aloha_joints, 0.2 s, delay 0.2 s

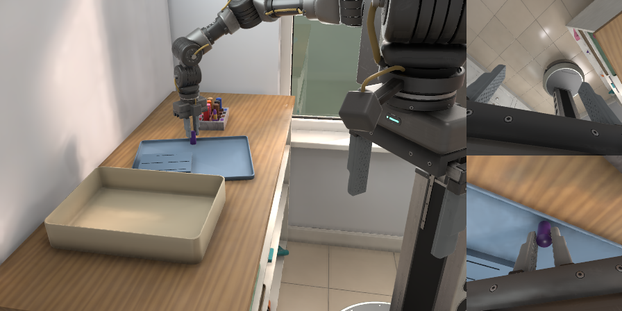R joints 80 70 -113 71 -58 7 -9, 422 -647 905, 0 0 -100, -97 -23 0, 21. L joints 132 35 -134 83 -78 35 128, 563 394 1259, 0 0 -100, 0 -100 0, 110. Torso joints 864. Base. Camera 868 658 1519, -37 -81 -46, -90 43 -3
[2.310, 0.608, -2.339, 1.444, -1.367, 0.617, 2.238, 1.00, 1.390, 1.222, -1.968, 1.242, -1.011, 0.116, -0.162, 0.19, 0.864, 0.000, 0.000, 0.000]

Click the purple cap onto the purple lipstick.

[2.310, 0.608, -2.339, 1.445, -1.367, 0.617, 2.238, 1.00, 1.418, 1.237, -1.960, 1.266, -1.044, 0.106, -0.161, 0.00, 0.864, 0.000, 0.000, 0.000]
